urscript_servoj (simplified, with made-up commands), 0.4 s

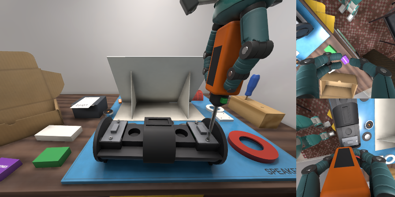R joints 90 67 -62 123 -77 96 -85, 358 -177 1037, -2 -2 -100, 95 -32 -1, 35, tips 0 -29 145, 12 23 146, -12 24 146. L joints 76 83 -57 132 98 -89 16, 336 252 998, 1 -1 -100, -63 77 -1, 15, tips 0 17 129, 12 -15 131, -12 -15 131. Torso joints 482. Base. Head -9 23. Camera 200 -15 1074, 91 -15 -39, -16 -99 0
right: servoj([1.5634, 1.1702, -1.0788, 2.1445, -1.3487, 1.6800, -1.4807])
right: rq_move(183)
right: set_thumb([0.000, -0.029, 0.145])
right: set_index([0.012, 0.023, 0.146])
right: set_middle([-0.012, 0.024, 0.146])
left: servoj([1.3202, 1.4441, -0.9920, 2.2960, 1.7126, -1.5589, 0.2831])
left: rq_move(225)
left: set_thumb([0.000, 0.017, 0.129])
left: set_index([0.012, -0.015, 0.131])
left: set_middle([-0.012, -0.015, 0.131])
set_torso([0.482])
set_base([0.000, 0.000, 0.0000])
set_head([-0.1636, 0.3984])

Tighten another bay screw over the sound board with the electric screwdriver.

right: servoj([1.5731, 1.1735, -1.0715, 2.1456, -1.3409, 1.6880, -1.4803])
right: rq_move(214)
right: set_thumb([0.000, 0.002, 0.132])
right: set_index([0.012, -0.002, 0.135])
right: set_middle([-0.012, -0.003, 0.136])
left: servoj([1.3181, 1.4435, -0.9933, 2.2952, 1.7116, -1.5579, 0.2820])
set_base([0.000, 0.000, -0.0003])
